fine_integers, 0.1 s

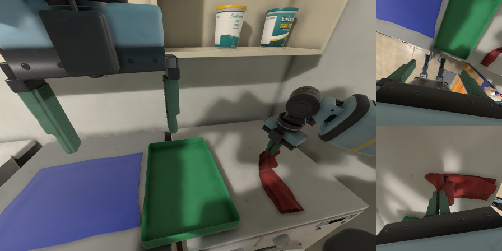R 459 -435 951, 13 -2 -99, -98 -13 -13, 4. L 366 4 1205, 0 0 -100, 0 -100 0, 110. Base. Head -18 33. Camera 207 -28 1305, 79 -26 -55, -32 -95 0
45929,-43525,95121,-22973,20263,-1766,428,36588,377,120469,31403,-1,-24,11000,0,0,0,-3209,5818

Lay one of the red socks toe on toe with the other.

43192,-43516,94740,-19743,22486,-2268,11,36602,379,120456,31407,-1,-17,11000,3,2,1,-3206,5810
